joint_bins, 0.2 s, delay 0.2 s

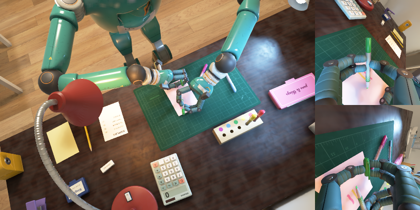R joints 105 59 -74 112 85 -37 -3, 512 55 777, 15 73 -67, 13 65 75, 5, tips 0 -13 128, 12 9 130, -12 10 130. L joints 101 59 -69 89 122 -37 82, 619 -6 795, 17 -83 -54, -69 -49 53, 4, tips 0 12 129, 12 -10 130, -12 -9 130. Torso joints 295. Base. Camera 889 -132 1619, -37 5 -93, 41 90 -11

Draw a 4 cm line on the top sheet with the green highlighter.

128 128 128 128 128 128 128 0 128 128 128 128 128 128 128 128 128 128 126 129 124 129 125 126 0 128 128 128 128 128 128 128 128 128 128 128 128 128
